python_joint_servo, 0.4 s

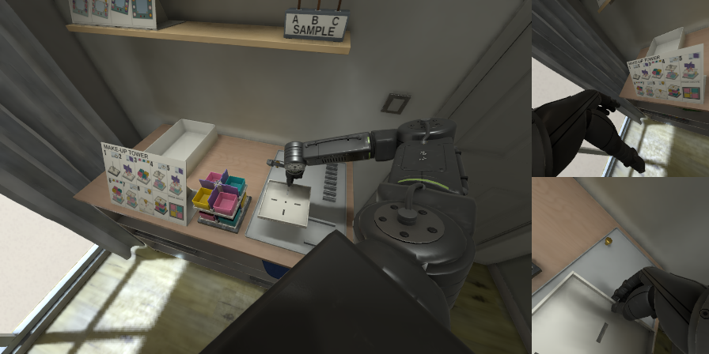R joints 65 80 -92 116 50 -73 103, 410 -399 189, -15 19 -97, 54 -81 -24, 0, tips 12 34 104, 20 44 105, 5 45 105, -9 35 47, -18 35 43. L joints -24 127 30 118 89 -50 57, 504 263 466, 0 0 -100, -100 0 0, 81, tips 13 10 103, 18 -89 104, 3 -90 105, -11 -90 102, -24 -88 86. Torso joints 916. Base. Head -38 49. Camera 115 -49 743, 52 -40 -76, -61 -79 0
right.servo_j([1.136, 1.394, -1.606, 2.017, 0.866, -1.268, 1.797])
right.gripper.move(0.000)
right.move_thumb(0.012, 0.034, 0.104)
right.move_index(0.020, 0.044, 0.105)
right.move_middle(0.005, 0.045, 0.105)
right.move_ring(-0.009, 0.035, 0.047)
right.move_little(-0.018, 0.035, 0.043)
left.servo_j([-0.425, 2.221, 0.515, 2.062, 1.549, -0.871, 0.989])
left.gripper.move(0.081)
left.move_thumb(0.013, 0.010, 0.103)
left.move_index(0.018, -0.089, 0.104)
left.move_middle(0.003, -0.090, 0.105)
left.move_ring(-0.011, -0.090, 0.102)
left.move_little(-0.024, -0.088, 0.086)
torso.move(0.916)
base.move(0.000, 0.000, 0.000)
head.move(-0.662, 0.854)

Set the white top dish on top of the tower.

right.servo_j([1.643, 1.119, -1.935, 1.902, 1.134, -1.449, 2.002])
right.move_thumb(0.020, 0.076, 0.072)
right.move_index(0.014, 0.022, 0.092)
right.move_middle(0.003, 0.024, 0.090)
right.move_ring(-0.009, 0.036, 0.047)
left.servo_j([-0.421, 2.220, 0.511, 2.065, 1.550, -0.870, 0.989])
head.move(-0.660, 0.853)
